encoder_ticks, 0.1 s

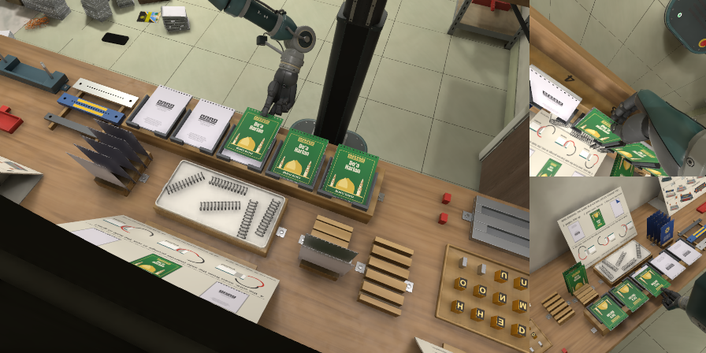R joints 45 40 -128 112 -27 -85 -55, 356 -149 66, 100 -2 -4, -4 -4 -100, 0, tips 15 41 124, 24 52 126, 7 52 125, -10 43 56, -22 42 51. Torso joints 865. Base. Camera 935 83 817, -46 -18 -87, -38 93 1
2561,2504,590,3321,1736,1087,1424,0,15,41,124,24,52,126,7,52,125,-10,43,56,-22,42,51,865,0,0,2048

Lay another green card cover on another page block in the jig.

2554,2507,597,3319,1733,1091,1420,0,15,42,124,24,52,125,7,51,124,-11,43,56,-22,42,51,864,0,0,2048
